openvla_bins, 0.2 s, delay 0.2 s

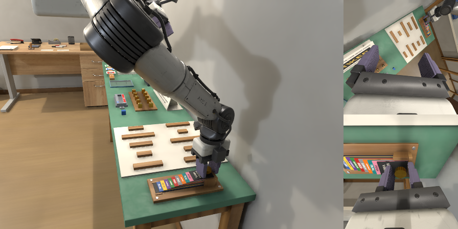R 105 160 683, -6 90 43, 89 -15 44, 34. L -34 -362 987, 41 90 -13, -43 6 -90, 94. Base. Camera 465, 6 -90 -42

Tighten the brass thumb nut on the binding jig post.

128 128 128 133 54 93 92 128 128 128 128 128 128 255 128 128 128
